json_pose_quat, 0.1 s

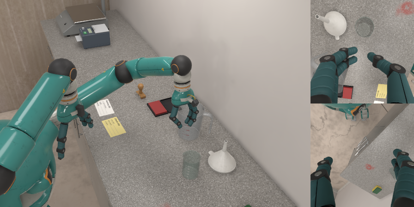R 299 56 1236, 0 0 -100, 0 100 0, 126, tips 0 -75 146, 12 74 147, -12 74 147. L 556 377 1120, 14 -10 -98, -63 -77 -1, 21, tips 0 20 145, 12 -18 146, -12 -18 146. Camera 779 -524 1914, -28 74 -61, 93 36 1
{"right": {"position": [0.299, 0.056, 1.236], "rotation": [0.000, 0.000, 1.000, 0.000], "gripper": 0.126, "thumb": [0.000, -0.075, 0.146], "index": [0.012, 0.074, 0.147], "middle": [-0.012, 0.074, 0.147]}, "left": {"position": [0.556, 0.377, 1.120], "rotation": [0.024, 0.938, -0.335, 0.084], "gripper": 0.021, "thumb": [0.000, 0.020, 0.145], "index": [0.012, -0.018, 0.146], "middle": [-0.012, -0.018, 0.146]}}

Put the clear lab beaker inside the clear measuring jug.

{"left": {"position": [0.577, 0.358, 1.132], "rotation": [-0.032, 0.921, -0.380, 0.078], "thumb": [0.000, 0.020, 0.146], "index": [0.012, -0.018, 0.147], "middle": [-0.012, -0.018, 0.147]}}
